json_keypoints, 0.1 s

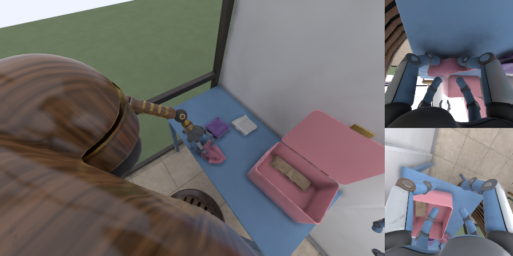R 398 -580 1069, 0 0 -100, -71 71 0, 90, tips 0 -55 179, 54 0 179, 0 54 179, -54 0 179. L 450 184 833, 0 -69 -73, 71 51 -49, 68, tips 0 44 179, 44 0 179, 0 -44 179, -44 0 179. Base. Head 35 58. Camera 90 39 1686, 43 31 -85, 57 -82 0
{"right": {"points": [397.9, -579.6, 1188.9, 436.3, -618.4, 1068.9, 358.7, -541.2, 1069.0], "thumb": [0.0, -54.8, 179.2], "index": [54.2, 0.4, 178.8], "middle": [-0.2, 54.3, 178.8], "ring": [-54.2, -0.2, 178.6]}, "left": {"points": [450.3, 267.1, 919.8, 481.2, 207.0, 811.4, 419.3, 161.9, 854.2], "thumb": [0.0, 43.7, 178.9], "index": [43.7, -0.1, 178.6], "middle": [0.3, -43.6, 178.9], "ring": [-43.7, -0.2, 179.0]}, "base": [0.0, 0.0, 0.000], "head": [0.612, 1.012]}

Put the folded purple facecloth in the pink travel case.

{"right": {"points": [397.7, -579.8, 1188.9, 436.2, -618.5, 1068.9, 358.6, -541.4, 1068.9], "index": [54.6, 0.4, 178.9], "middle": [-0.2, 54.6, 178.9], "ring": [-54.6, -0.2, 178.7]}, "left": {"points": [450.2, 276.7, 923.4, 481.1, 216.6, 815.0, 419.2, 171.6, 857.7], "thumb": [0.0, 43.5, 178.4], "index": [43.8, -0.1, 178.6], "middle": [0.4, -43.7, 178.8], "ring": [-43.8, -0.2, 178.9]}, "head": [0.611, 1.012]}
